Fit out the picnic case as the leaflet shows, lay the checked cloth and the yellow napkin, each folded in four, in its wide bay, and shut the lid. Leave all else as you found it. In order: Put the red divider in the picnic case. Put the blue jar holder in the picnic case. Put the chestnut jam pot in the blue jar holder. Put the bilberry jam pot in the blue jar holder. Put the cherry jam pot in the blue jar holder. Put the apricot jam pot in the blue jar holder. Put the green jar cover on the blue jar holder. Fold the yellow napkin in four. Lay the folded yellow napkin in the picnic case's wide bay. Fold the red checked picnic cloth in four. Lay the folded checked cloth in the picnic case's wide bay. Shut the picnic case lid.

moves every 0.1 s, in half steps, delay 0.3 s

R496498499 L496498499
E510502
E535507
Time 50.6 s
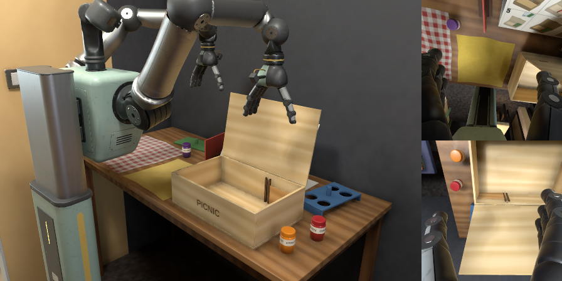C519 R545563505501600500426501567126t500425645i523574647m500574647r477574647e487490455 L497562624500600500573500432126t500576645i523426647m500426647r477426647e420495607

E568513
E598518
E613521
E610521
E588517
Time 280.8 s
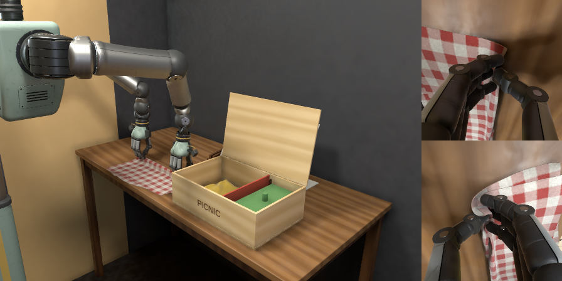C519 R473649588493600493427490432000t500486644i523495644m500504648r477497644e467532532 L422648641493600493573510568000t500512644i523506644m500495648r477502644e366531639

hold
hold
L499498499501500499500
hold
R498500496
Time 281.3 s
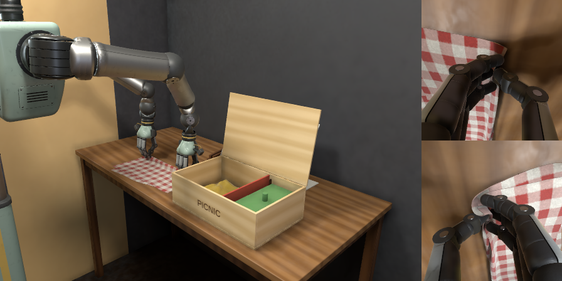C519 R474649590494600495427492432000t500486644i523494644m500504648r477497644e466532534 L424648643494600494573509568000t500512644i523506644m500495648r477502644e368532637

R498500496
hold
hold
hold
Ri500500499r500499499 Lt500490496i500499500m500510496
Rt500505498i500506500m500497497r500505500 Lt500495497i500493501m500504497r500495501
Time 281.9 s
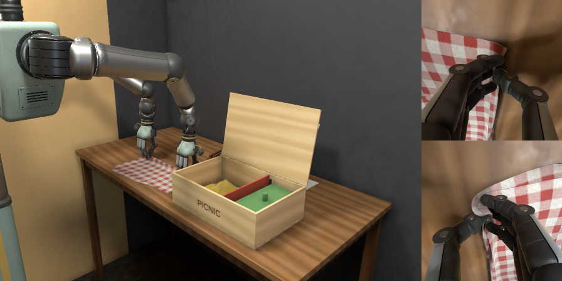C519 R475649590494600495427492432000t500486644i523495644m500504648r477497644e466533533 L424648643494600494573508568000t500512644i523506644m500495648r477502644e367532637

Rt500499500i500516502m500506499r500514502 Lt500502500i500483503m500495499r500487503
Rt500496501i500518502m500512499r500518502 Lt500506501i500482502m500490499r500483503
Rt500495502i500519502m500512499r500516502 Lt500507502i500483502m500489499r500485502
Ri500511501m500509500 Lm500492500r500491501
Rt500498501m500504500r500504501 Lr500496500
Ri500501500 Lt500501500m500499500
R501494501 L501494501
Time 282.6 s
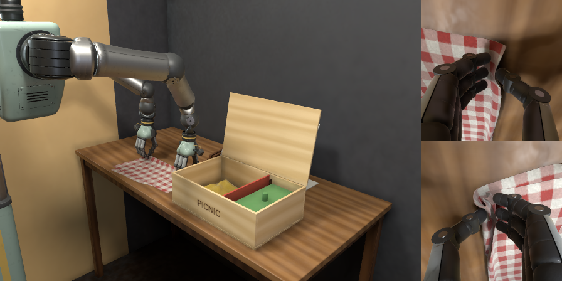C519 R475649590494600495427492432015t500483645i523515646m500515646r477515646e466533533 L424648643494600494573508568014t500517645i523486646m500485647r477485647e367532637

R513482512 L510486510
R522468520 L519474518
R518454519 L516464518
R502448507500506500500t500498500i500502501m500502501r500502500 L512456508500504500500t500502500i500498500m500498500r500498500
R470456488500520500500t500494500i500506501m500506501r500506500 L507452493500514500500t500506500i500494500m500494500r500495500
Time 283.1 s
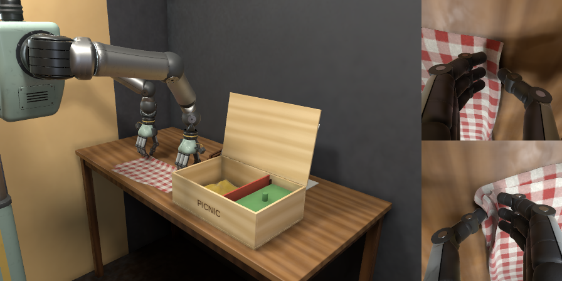C519 R478644593494600495427492432016t500482645i523516646m500516646r477516647e465531536 L427645646495600494573508568016t500517645i523484647m500484647r477484647e369531636

R440470471500536497500t500491500i500509500m500509500r500509500 L502458472499528499500t500509500i500491500m500491500r500491500
R417482460501548496500t500489500i500511500m500511500r500511500 L497470448497546497500t500511500i500489500m500489500r500489500
R402490455503556497500t500488500i500512500m500512500r500512500 L495484429497562497500t500512500i500488500m500488500r500488500
R391496456503560497500t500487500i500512500m500512500r500513500e521514457 L499494422497570497500t500513500i500488500m500488500r500488500e512490490
R387498457504562496500t500487500i500512500m500512500r500513500e512518473 L509500420497572494500t500513500i500488500m500488500r500488500e518496487
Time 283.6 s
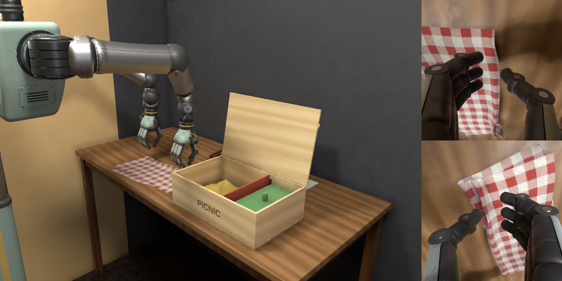C519 R467636589495600497413494452031t500475645i523524647m500524647r477523647e471526527 L429635641495600494586508551030t500524645i523477647m500476647r477477647e369523637

R386504461504562496500t500489500i500510500m500510500r500510500 L516506422496570496500t500511500i500490500m500490500r500490500e530498474
R386510464503562497500 L520508423497570497500t500508500i500493500m500493500r500493500
R387510466501562496500 L523510423496570496500
R394510470501558496500 L517512429496562496500e529516472
R406512478503554497500 L505516439498544496500e519524482
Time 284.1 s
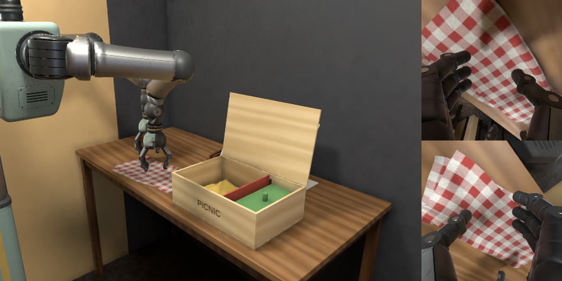C519 R434636577498600504401498513063t500459645i523539647m500540647r477540647e474532520 L432636618495600495598504479062t500541645i523461647m500460647r477461647e375520632

R428518493503546497500e472516542 L494522448500526497500
R469526515501526499500e476498540 L487522458499512499500
R501526528 L486520468
R508514518 L491512483500500500500
hold
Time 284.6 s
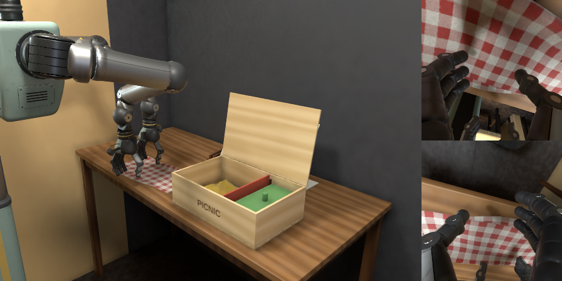C519 R417642576502600506413499549064t500458645i523540647m500540647r477540647e467538530 L432642604496600495587501451065t500542645i523460647m500460647r477460647e380524627

hold
hold
hold
hold
R499500501 L497500503
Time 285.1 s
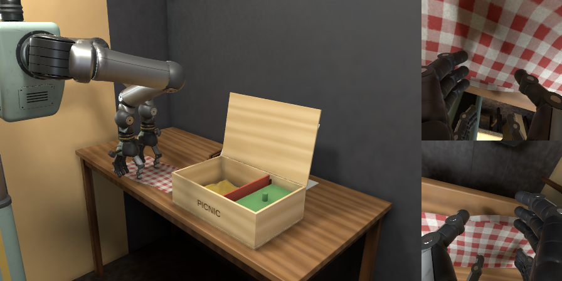C519 R418643577501600505413499549064t500458645i523540647m500540647r477540647e466539531 L432643602495600495587502451065t500542645i523460647m500460647r477460647e380525627

hold
L497498500
hold
hold
hold
